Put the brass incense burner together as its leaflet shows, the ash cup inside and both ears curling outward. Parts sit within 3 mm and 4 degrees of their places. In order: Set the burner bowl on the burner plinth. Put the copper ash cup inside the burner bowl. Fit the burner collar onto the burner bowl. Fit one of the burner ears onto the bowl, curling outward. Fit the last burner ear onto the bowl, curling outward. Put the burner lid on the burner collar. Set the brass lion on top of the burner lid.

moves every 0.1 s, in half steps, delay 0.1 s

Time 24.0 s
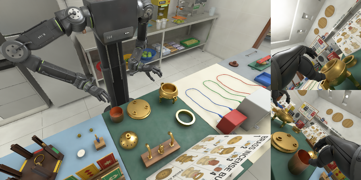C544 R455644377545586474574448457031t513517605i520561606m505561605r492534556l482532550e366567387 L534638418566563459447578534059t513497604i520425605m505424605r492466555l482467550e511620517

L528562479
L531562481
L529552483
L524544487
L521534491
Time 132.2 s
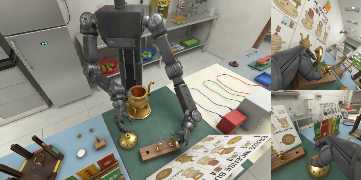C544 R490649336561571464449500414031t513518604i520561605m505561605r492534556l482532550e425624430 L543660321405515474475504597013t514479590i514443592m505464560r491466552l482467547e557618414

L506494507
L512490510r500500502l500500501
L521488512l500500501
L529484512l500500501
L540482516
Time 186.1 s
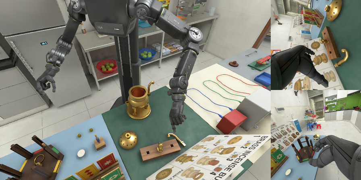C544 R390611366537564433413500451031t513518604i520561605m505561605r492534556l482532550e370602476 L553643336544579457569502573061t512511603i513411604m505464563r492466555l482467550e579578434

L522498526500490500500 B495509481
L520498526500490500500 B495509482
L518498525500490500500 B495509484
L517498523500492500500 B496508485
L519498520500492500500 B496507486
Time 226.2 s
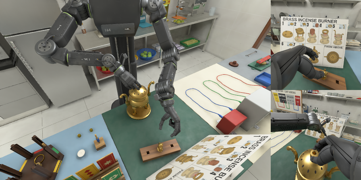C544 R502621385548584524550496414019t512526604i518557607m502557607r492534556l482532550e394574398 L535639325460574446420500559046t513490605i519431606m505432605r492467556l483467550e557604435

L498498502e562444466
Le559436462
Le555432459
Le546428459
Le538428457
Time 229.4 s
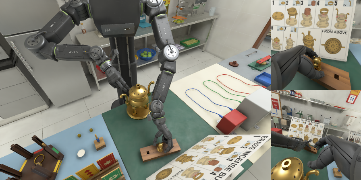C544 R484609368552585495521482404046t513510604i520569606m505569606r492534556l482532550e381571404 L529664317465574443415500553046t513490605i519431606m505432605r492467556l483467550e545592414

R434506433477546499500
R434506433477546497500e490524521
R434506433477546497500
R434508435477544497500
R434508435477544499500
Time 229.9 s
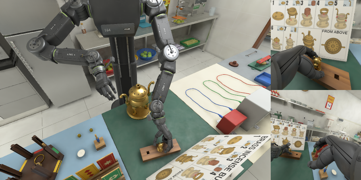C544 R471610354547582468492468406046t513510604i520569606m505569606r492534556l482532550e379576409 L529664317465575443415500553046t513490605i519431606m505432605r492467556l483467550e545592414

R436508432477544499500
R438506434477544499500
R441506437479542498500e518520498
R449506446481538498500e520516496
R458504456485532499500 L501498504
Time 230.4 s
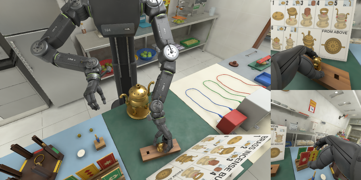C544 R459611341537576446468456416046t513510604i520569606m505569606r492534556l482532550e380579410 L529664317465575443415500553046t513490605i519431606m505432605r492467556l483467550e545592414

R471502470490522500500
R482502482492514500500
hold
hold
hold
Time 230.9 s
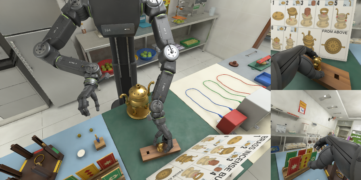C544 R453612334529571436455450425046t513510604i520569606m505569606r492534556l482532550e382581410 L529664317465574443415500553046t513490605i519431606m505432605r492467556l483467550e545592414

R498498502500502500500
hold
hold
R500498502
hold
hold
hold
R502498502
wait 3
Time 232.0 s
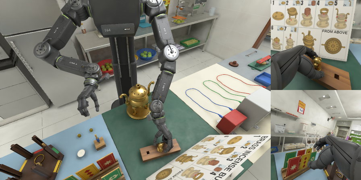C544 R453612334528571435455450426046t513510604i520569606m505569606r492534556l482532550e383581410 L529664317465575443415500553046t513490605i519431606m505432605r492467556l483467550e545592414

Lt501494500i498505500m498506500
Lt502485500i499505501m498505502
Lt502485500i499505501m498505502
Lt501489500i500506501m500506501
Li500508500m500508500
Li500509499m500508499
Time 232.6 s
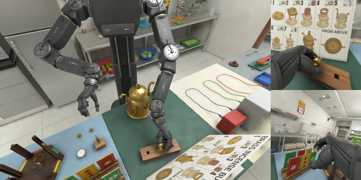C544 R453612334528571435455450426046t513510604i520569606m505569606r492534556l482532550e383581410 L529664317465575443415500553025t515475605i518438607m503438607r492467556l483467550e545592414

Lt500497499i499510498m500508498
Lt499496499i499510498
Lt499493498i499510497m501507498
Lt499491497i499510497m501508497
Lt499490497m501509497
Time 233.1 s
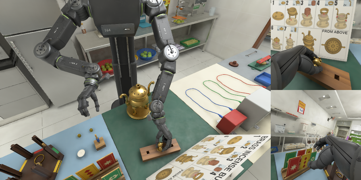C544 R453612334528571435455450426046t513510604i520569606m505569606r492534556l482532550e383581410 L529664317465574443415500553017t514476605i518446606m503447606r492467556l483467550e545592414

Lt499487496
Lt499483495m500509496
hold
hold
L500496502503500503500
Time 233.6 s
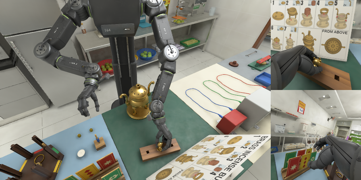C544 R453612334528571435455450426046t513510604i520569606m505569606r492534556l482532550e383581410 L529664317465575443415500553016t514476605i517446606m503449605r492467556l483467550e545592414

L502494500508500507500
L504490499510500508500
L502486500510500508500
L502482500508500507500
L500482500
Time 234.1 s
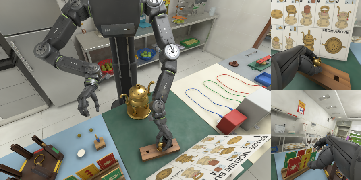C544 R453612334528571435455450426046t513510604i520569606m505569606r492534556l482532550e383581410 L529664316462576447415494552016t513476605i517446606m503449605r492467556l483467550e547591413

L500482502
L501482504
L501480504
L501480504
L498480502
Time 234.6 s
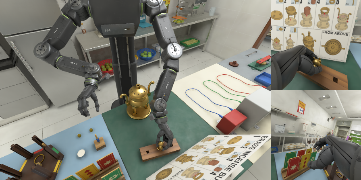C544 R453612334528571435455450426046t513510604i520569606m505569606r492534556l482532550e383581410 L529661316461576448415492552016t513476605i517446606m503448606r492467556l483467550e549590413

L501482504
L498482502
L500482502
L500482502
L501484504
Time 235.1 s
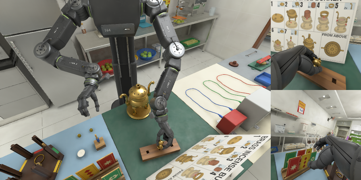C544 R453612334528571435455450426046t513510604i520569606m505569606r492534556l482532550e383581410 L529657316461576448415492552016t513476605i517446606m503448606r492467556l483467550e552588414

L501488504
hold
hold
hold
L498482502
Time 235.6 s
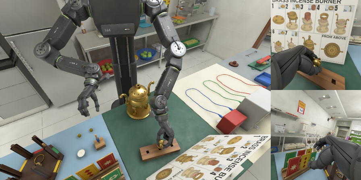C544 R453612334528571435455450426046t513510604i520569606m505569606r492534556l482532550e383581410 L529656316461576448415492552016t513476605i517446606m503448606r492467556l483467550e553588414

L497468503
L489448505500502500500e525476494
L479436507500506500500
L457424509502512500500
L433416513502518500500
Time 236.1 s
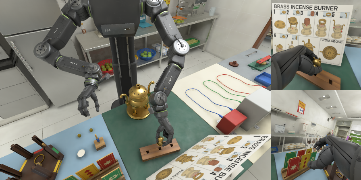C544 R453612334528571435455450426046t513510604i520569606m505569606r492534556l482532550e383581410 L527647317460576449416492554016t513476605i517446606m503448606r492467556l483467550e558584414

L411408515502522500500
L400400518502526500500e505466478
L392398520502528500500e500460473
L387394519502528500500e491458469
L385394519502528500500e482458467
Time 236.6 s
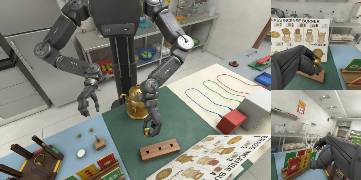C544 R453612334528571435455450426046t513510604i520569606m505569606r492534556l482532550e383581410 L510631320454577456425492565016t513476605i517446606m503448606r492467556l483467550e560579411

L387396519502528502500e476458464
L392400520502528502500
L400406520502526502500
L414418517502524500500
L429432514502520500500
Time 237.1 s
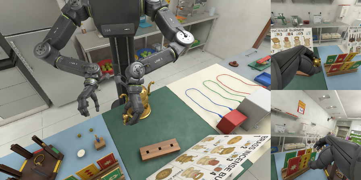C544 R453612334528571435455450426046t513510604i520569606m505569606r492534556l482532550e383581410 L489611323447577466437491577016t513476605i517446606m503448606r492467556l483467550e557571405

L447450512
L463464508500510500500
hold
hold
hold
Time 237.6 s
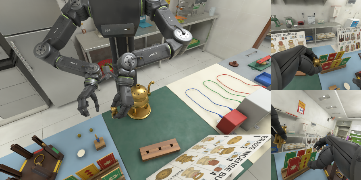C544 R453612334528571435455450426046t513510604i520569606m505569606r492534556l482532550e383581410 L479603325444578471444490582016t513476605i517446606m503448606r492467556l483467550e553568402

hold
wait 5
B499498503
B496493511
L501498504 B491484522
B486475534
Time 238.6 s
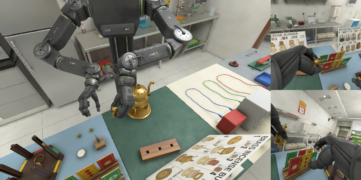C544 R455612334530571436457450425046t513510604i520569606m505569606r492534556l482532550e382581408 L482604326445578470442490581016t513476605i517446606m503448606r492467556l483467550e552568406

B482467545
B479460556
B477454564
B474448572
B472444577
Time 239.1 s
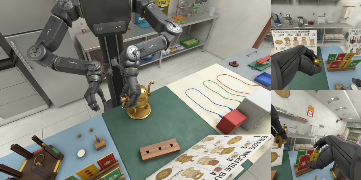C544 R462612342540571442471450418046t513510604i520569606m505569606r492534556l482532550e378581402 L490603338451578460429490569016t513476605i517446606m503448606r492467556l483467550e547568425

B471441581
B471440583
B471439583
B471441581
B472444578
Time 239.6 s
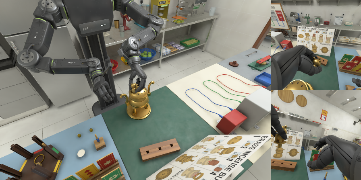C544 R472612357557571458498450413046t513510604i520569606m505569606r492534556l482532550e373581387 L499603362466578447410490544016t513476605i517446606m503448606r492467556l483467550e524568465

B474448572
B476453565
B479459556
B482467546
B486475535
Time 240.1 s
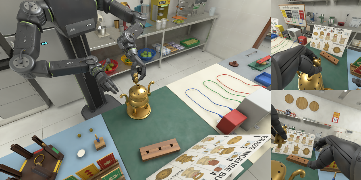C544 R475612368565571472517450415046t513510604i520569606m505569606r492534556l482532550e373581376 L501603380479578441403491523016t513476605i517446606m503448606r492467556l483467550e503568486

B491483524
B496492512
hold
hold
hold
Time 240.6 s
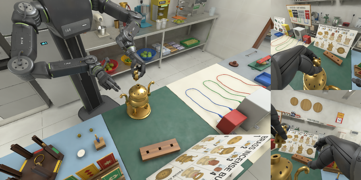C544 R477612371566571474521450416046t513510604i520569606m505569606r492534556l482532550e373581374 L502604383481578440402490518016t513476605i517446606m503448606r492467556l483467550e498568490

hold
L494496501500500500500
hold
L498498502
hold
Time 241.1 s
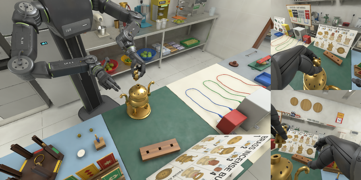C544 R476612371566571474521450416046t513510604i520569606m505569606r492534556l482532550e373581374 L501603383481578440402490518016t513476605i517446606m503448606r492467556l483467550e498568490

hold
hold
hold
L501506504498500498500
L505514505497498495500
L508522507496498493500
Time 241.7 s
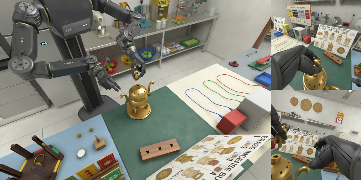C544 R476612371566571474521450416046t513510604i520569606m505569606r492534556l482532550e373581374 L502604384481578440402490518016t513476605i517446606m503448606r492467556l483467550e498568490

L508524508494498493500
L506522507
L503520505
L501518504
L500516502
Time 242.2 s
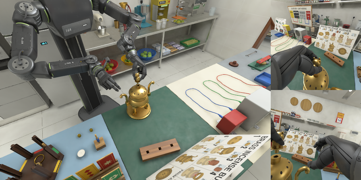C544 R476612371566571474521450416046t513510604i520569606m505569606r492534556l482532550e373581374 L503609384484577438402494518016t513476605i517446606m503448606r492467556l483467550e498571491

L498512502
hold
hold
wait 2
L498498502500498498500
L500500502
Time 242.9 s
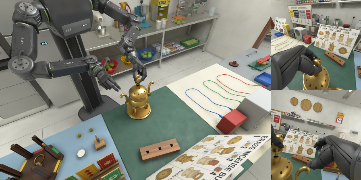C544 R476612371566571474521450416046t513510604i520569606m505569606r492534556l482532550e373581374 L503611384484577438402494518016t513476605i517446606m503448606r492467556l483467550e497572491

hold
L500502502500500498500
L498502502
L498504502
L498506502
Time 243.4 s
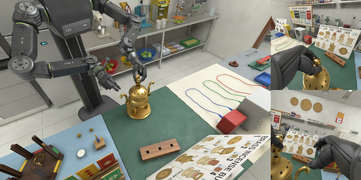C544 R476612371566571474521450416046t513510604i520569606m505569606r492534556l482532550e373581374 L503611384486577437402496517016t513476605i517446606m503448606r492467556l483467550e497573491

L498506502
L498508502
L499510504
L499512504
L498512502
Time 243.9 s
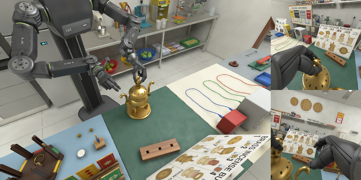C544 R476612371566571474521450416046t513510604i520569606m505569606r492534556l482532550e373581374 L503613384486577437402496517016t513476605i517446606m503448606r492467556l483467550e496574491

L498510502
L497508503
L497506503
hold
L498500502
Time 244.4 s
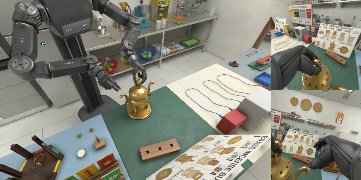C544 R476612371566571474521450416046t513510604i520569606m505569606r492534556l482532550e373581374 L503616384486577437402496517016t513476605i517446606m503448606r492467556l483467550e496575491

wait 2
Lt499498500i500504499m500501500
Lt500499500i500500501m500501500
Lt500501500i500499500m500499500
L498500502t500501500i500498500m500499500
Lt500502499i500498499m500498499
Lt500502500i499497500m500497500
Lt500507500i500492500m500491500
Lt500512500i501488500m501486500
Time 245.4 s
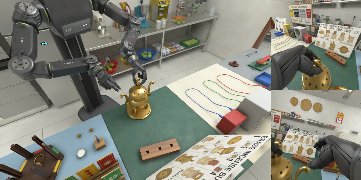C544 R476612371566571474521450416046t513510604i520569606m505569606r492534556l482532550e373581374 L503616384486577437402496517023t513479605i517443606m503444606r492467556l483467550e496575491

Lt500510499i502490499m502489499
Li502495499
Lt500502500i502498500
R498506502 L499494504m501499500
R500520502 L497488507e506488501
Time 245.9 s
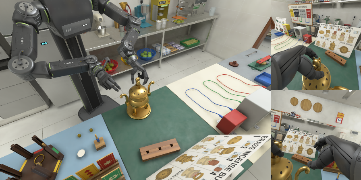C544 R476612371566571474521450416046t513510604i520569606m505569606r492534556l482532550e373581374 L503616384486577437402496517046t512490604i519431605m505432605r492467556l483467550e496575491

R502538500 L496478509
R502554500 L497470513
R502560500 L500460516
R501556504 L501446522
R501546504 L504430526
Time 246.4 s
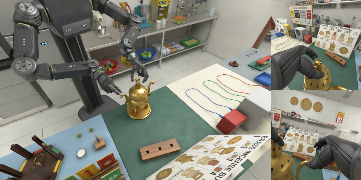C544 R477619371566571474521450416046t513510604i520569606m505569606r492534556l482532550e374585376 L503612386486577437402496517047t512490605i520431606m505432605r492467556l483467550e497573492

R499540506e510512510 L503416532
R499536506 L505406534
R499534506 L506404536e524452525
R500532508 L505414532500500500500e521454522
R500532508 L504432526
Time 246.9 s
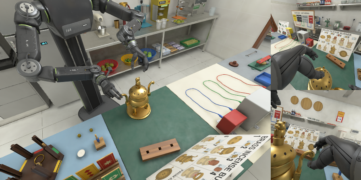C544 R477628371566571474521450416046t513510604i520569606m505569606r492534556l482532550e375588379 L504596391486576437402496517047t512490605i520431606m505432605r492467556l483467550e502566497

R498526509 L502452518
R499516504
L499486506
hold
hold
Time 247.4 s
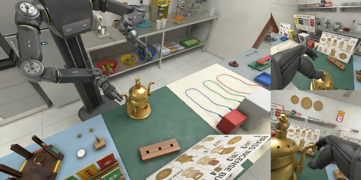C544 R477633372566571474521450416046t513510604i520569606m505569606r492534556l482532550e376590380 L505587395486577437402496517047t512490605i520431606m505432605r492467556l483467550e504561500

hold
R497498503
R493498506
R492498508
hold
R493498508
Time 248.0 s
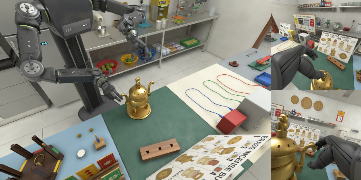C544 R477633373566571474521450416046t513510604i520569606m505569606r492534556l482532550e375590380 L505587395486577437402496517047t512490605i520431606m505432605r492467556l483467550e504561500

R495500507
R493500508
R495500507
R495498507
hold
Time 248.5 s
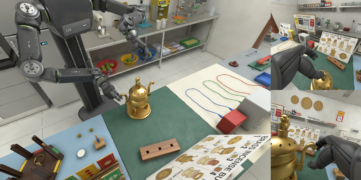C544 R476633374566571474521450416046t513510604i520569606m505569606r492534556l482532550e375590381 L505587395486577437402496517047t512490605i520431606m505432605r492467556l483467550e504561500

Ri500499500
hold
hold
R500498498
R501498496
R503498493
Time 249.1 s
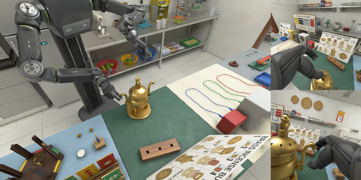C544 R476633374566571474521450416046t513510604i520569606m505569606r492534556l482532550e375590381 L505587395486577437402496517047t512490605i520431606m505432605r492467556l483467550e504561500

R505496493
R504488491
R502478489
R498458490
R492442492e491472477
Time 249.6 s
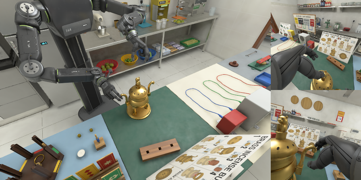C544 R477631372566571474521450416046t513510604i520568606m505569606r492534556l482532550e375590380 L505587395486577437402496517047t512490605i520431606m505432605r492467556l483467550e504561500

R490436494
R491442496
R493462497
R498478498
hold
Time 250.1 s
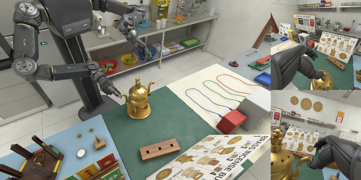C544 R476621371566571474521450416046t513510604i520568606m505569606r492534556l482532550e373585376 L505587395486577437402496517047t512490605i520431606m505432605r492467556l483467550e504561500

hold
R498498502
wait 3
R487488499
R477478497
R466466493
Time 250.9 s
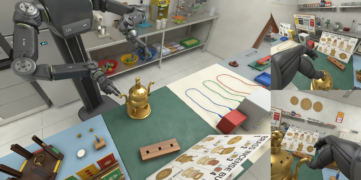C544 R474619371566571474521450416046t513510604i520568606m505569606r492534556l482532550e371584376 L505587395486577437402496517047t512490605i520431606m505432605r492467556l483467550e504561500

R457460493
R445452494
R436444496e443462476
R428440497
R426440500
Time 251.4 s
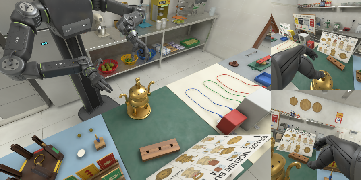C544 R464610369566571474521450416046t513510604i520568606m505569606r492534556l482532550e361578372 L505587395486576437402496517047t512490605i520431606m505432605r492467556l483467550e504561500

R437450502
R451460501
R471476500
hold
hold
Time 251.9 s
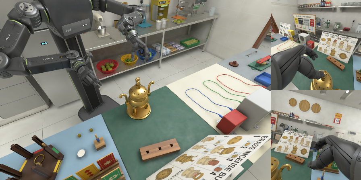C544 R455603369566571474521450416046t513510604i520568606m505569606r492534556l482532550e353573370 L505587395486577437402496517047t512490605i520431606m505432605r492467556l483467550e504561500

hold
R498498502
hold
hold
hold
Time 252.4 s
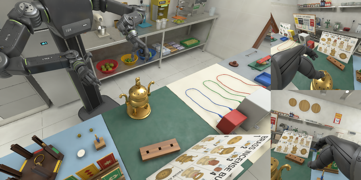C544 R455603369566571474521450416046t513510604i520568606m505569606r492534556l482532550e353573370 L505587395486577437402496517047t512490605i520431606m505432605r492467556l483467550e504561500

hold
hold
hold
hold
hold
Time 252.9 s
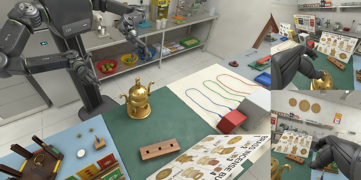C544 R455603369566571474521450416046t513510604i520568606m505569606r492534556l482532550e353573370 L505587395486577437402496517047t512490605i520431606m505432605r492467556l483467550e504561500

done
